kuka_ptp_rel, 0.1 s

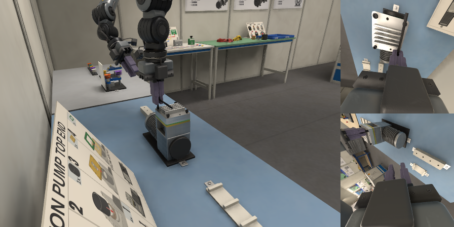R joints 56 86 -96 115 -36 24 115, 299 -292 227, 0 71 -70, 0 -70 -71, 20. L joints 94 -8 -128 87 -51 5 -104, 406 -51 192, 0 0 -100, 94 -33 0, 4. Torso joints 656. Base. Camera 854 408 434, -67 -61 -42, -66 75 -3

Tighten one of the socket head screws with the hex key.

L: PTP_REL {A1 0.34, A2 -0.13, A3 -0.44, A4 0.17, A5 0.56, A6 0.26, A7 -12.36}
L: GRIP(0.0)
